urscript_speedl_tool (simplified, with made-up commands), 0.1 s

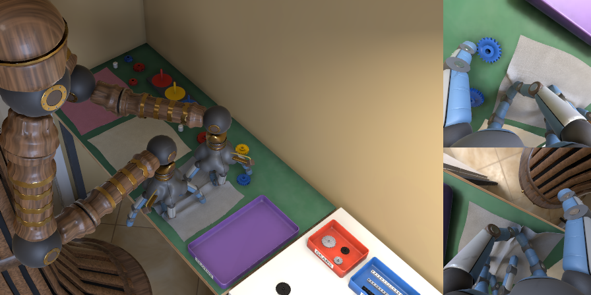R -126 1501 1054, 0 100 0, -37 0 93, 0, tips 0 -8 176, 116 0 177, 0 10 176, -116 0 177. L 22 1500 1170, 0 100 0, 38 0 -93, 0, tips 0 1 177, 116 0 177, 0 -11 177, -116 0 177. Base. Camera 2297, 2 75 66, 100 -3 0

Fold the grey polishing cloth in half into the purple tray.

right: speedl(in_tool([0.000, 0.000, 0.000, 0.00, 0.00, 0.00]), a=5)
right: rq_move(255)
right: set_thumb([0.000, 0.000, 0.000])
right: set_index([0.000, 0.000, 0.000])
right: set_middle([0.000, 0.000, 0.000])
right: set_ring([0.000, 0.000, 0.000])
left: speedl(in_tool([0.003, 0.009, -0.028, 0.00, 0.00, 0.00]), a=5)
left: rq_move(254)
left: set_thumb([0.000, 0.000, 0.000])
left: set_index([0.000, 0.000, 0.000])
left: set_middle([0.000, 0.000, 0.000])
left: set_ring([0.000, 0.000, 0.000])
set_base([0.000, 0.000, 0.00])
